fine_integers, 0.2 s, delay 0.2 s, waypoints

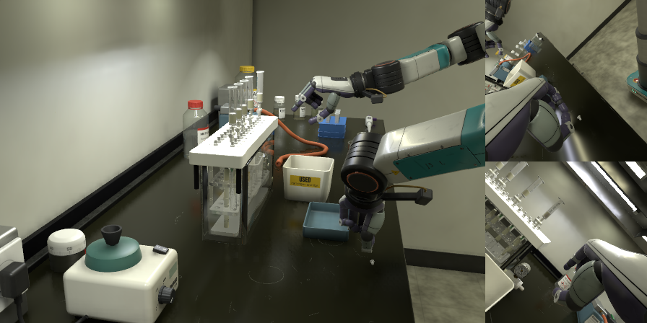R 627 -204 181, 60 -1 -80, 79 17 59, 20, tips 15 20 122, 15 75 123, 6 36 87, -9 31 78, -18 32 70. L 462 207 23, 3 0 -100, 3 100 0, 0, tips 17 -41 103, 20 -52 102, 7 -33 77, -8 -30 70, -17 -31 62. Camera 495 1062 441, 21 -93 -29, -97 -23 1
62712,-20431,18122,16760,19755,5446,2045,1497,2007,12191,1528,7492,12330,595,3613,8656,-865,3135,7817,-1829,3225,7003,46188,20723,2282,419,31099,38,0,1734,-4051,10325,2033,-5182,10156,703,-3323,7733,-788,-2970,6978,-1728,-3086,6236

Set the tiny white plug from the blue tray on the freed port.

62640,-20467,18187,16808,19772,5367,2009,1492,1984,12192,1527,7569,12318,597,3643,8670,-868,3124,7772,-1791,3267,7023,45947,20872,2282,1727,31013,-101,52,1723,-3513,10422,1829,-5978,10445,603,-3518,8463,-885,-3075,7306,-1724,-3178,6669
